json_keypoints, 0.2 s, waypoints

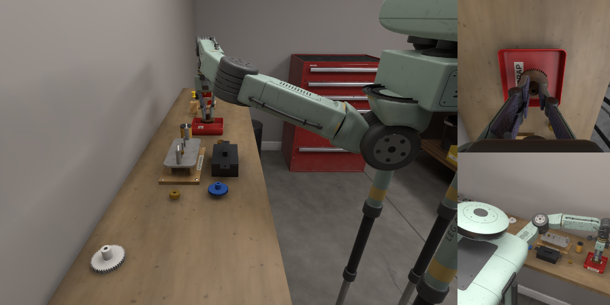R 651 -454 69, 0 0 -100, -100 0 0, 15. Base. Camera 570 534 406, 0 -89 -46, -100 0 1
{"arm": {"points": [651.4, -453.5, 189.4, 668.6, -453.7, 69.3, 634.0, -453.7, 69.4]}, "base": [0.0, 0.0, 0.000]}

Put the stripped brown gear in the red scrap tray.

{"arm": {"points": [651.3, -453.4, 168.1, 665.1, -453.5, 48.1, 637.3, -453.4, 48.1]}, "base": [-0.1, 0.1, 0.000]}
